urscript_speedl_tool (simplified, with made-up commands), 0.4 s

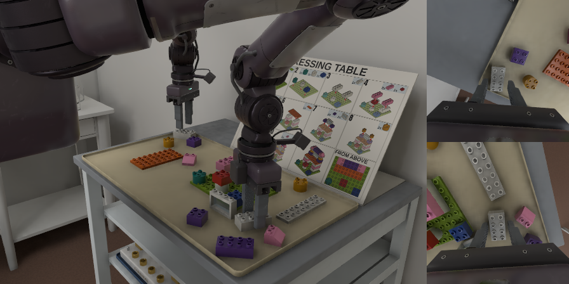R 79 396 656, 0 100 0, 34 0 -94, 42. L -87 369 1144, 0 100 0, -47 0 -88, 42. Base. Camera 422, 0 35 94, 100 0 0

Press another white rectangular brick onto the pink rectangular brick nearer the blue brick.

right: speedl(in_tool([-0.001, 0.000, 0.000, 0.00, 0.00, 0.00]), a=5)
right: rq_move(255)
left: speedl(in_tool([0.000, 0.000, 0.000, 0.00, 0.00, 0.00]), a=5)
left: rq_move(159)
set_base([0.000, 0.000, 0.000])
